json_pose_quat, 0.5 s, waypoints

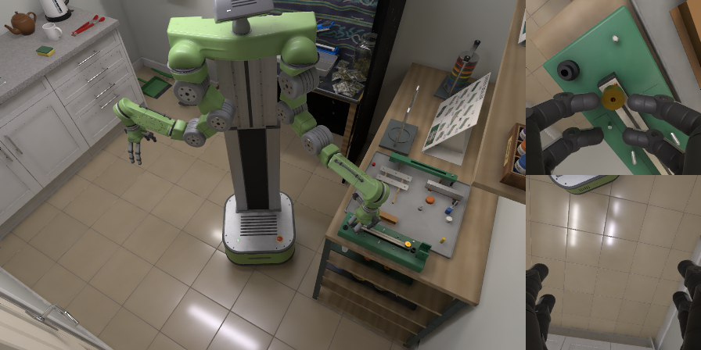R 22 -514 143, 0 0 -100, 95 -31 0, 126, tips 18 -74 147, 18 74 147, -18 74 147, -18 -74 147. L 435 450 78, 0 0 -100, -42 91 0, 23, tips 18 20 131, 18 -20 131, -18 -17 129, -18 17 129. Base. Camera 1136 76 1341, -62 -2 -79, 2 100 -4
{"right": {"position": [0.022, -0.514, 0.143], "rotation": [0.000, -0.809, -0.588, -0.001], "gripper": 0.126, "thumb": [0.018, -0.074, 0.147], "index": [0.018, 0.074, 0.147], "middle": [-0.018, 0.074, 0.147], "ring": [-0.018, -0.074, 0.147]}, "left": {"position": [0.435, 0.450, 0.078], "rotation": [0.001, 0.217, -0.976, 0.002], "gripper": 0.023, "thumb": [0.018, 0.020, 0.131], "index": [0.018, -0.020, 0.131], "middle": [-0.018, -0.017, 0.129], "ring": [-0.018, 0.017, 0.129]}, "base": [0.000, 0.000, 0.000]}

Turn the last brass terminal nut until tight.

{"right": {"rotation": [0.000, -0.808, -0.589, -0.003]}, "left": {"position": [0.420, 0.460, 0.077], "rotation": [0.001, 0.695, -0.719, 0.001], "gripper": 0.022, "thumb": [0.018, 0.018, 0.130], "index": [0.018, -0.019, 0.130], "middle": [-0.018, -0.018, 0.130], "ring": [-0.018, 0.018, 0.131]}}
